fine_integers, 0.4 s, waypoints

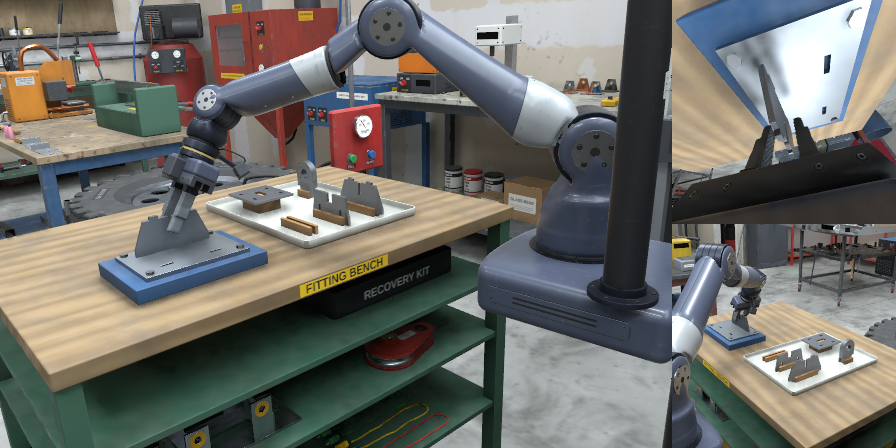R 613 436 80, 6 53 -85, -99 12 0, 30. Base. Camera -311 960 393, 67 -68 -31, -72 -69 -5
61287,43602,8033,-17759,20029,5168,2987,0,0,0

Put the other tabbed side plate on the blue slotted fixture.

60973,41231,11782,-17762,20030,5171,2987,2,-3,-1
